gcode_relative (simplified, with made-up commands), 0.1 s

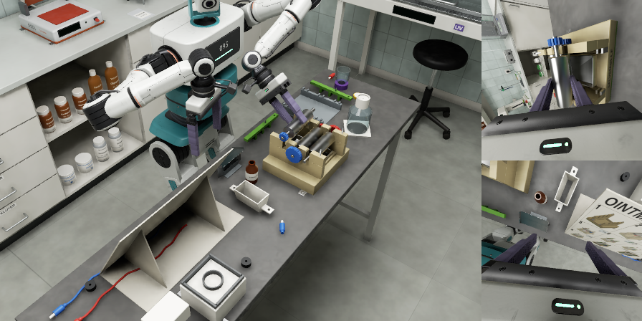R 320 -320 225, 0 0 -100, 18 -98 0, 128. L 469 -15 161, 77 -2 -64, -64 3 -77, 43. Base. Camera 1046 -1166 1122, -43 61 -66, 82 58 0

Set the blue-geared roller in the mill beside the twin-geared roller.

T2 G91 G1 X-0.2 Y0.3 Z-2.5 A0.0 B0.0 C0.0 S33.2
